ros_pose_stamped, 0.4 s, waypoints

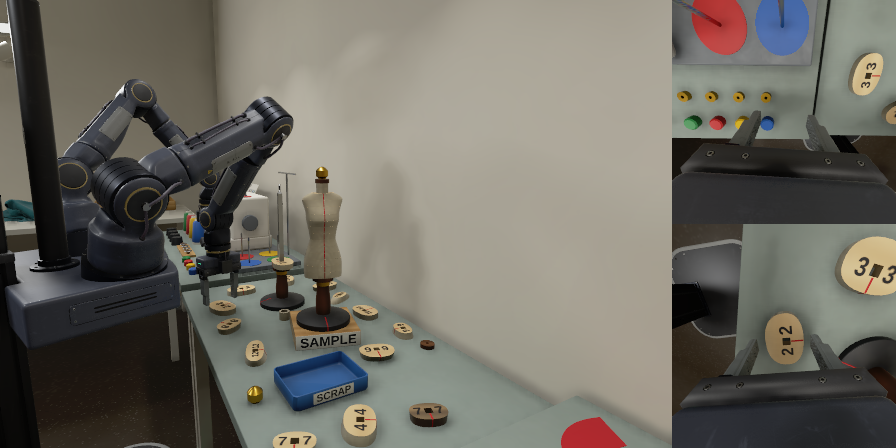R 333 -55 39, 0 0 -100, 100 -4 0, 75. L 472 208 132, 0 0 -100, -42 -91 0, 66. Base. Camera -250 -1009 429, 73 66 -17, 67 -75 0
right_pose: {position: {x: 0.3326, y: -0.0549, z: 0.0394}, orientation: {x: -0.721, y: -0.692, z: 0.003, w: 0.001}}
right_gripper: {position: 0.0751}
left_pose: {position: {x: 0.4720, y: 0.2077, z: 0.1324}, orientation: {x: -0.976, y: 0.217, z: 0.000, w: 0.000}}
left_gripper: {position: 0.0657}
base: {forward: 0.0000, left: 0.0000, turn_left: 0.000}

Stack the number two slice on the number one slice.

right_pose: {position: {x: 0.3336, y: -0.0552, z: 0.0149}, orientation: {x: -0.722, y: -0.692, z: 0.002, w: 0.000}}
right_gripper: {position: 0.0571}
left_pose: {position: {x: 0.4724, y: 0.2078, z: 0.1323}, orientation: {x: -0.976, y: 0.217, z: 0.000, w: 0.000}}
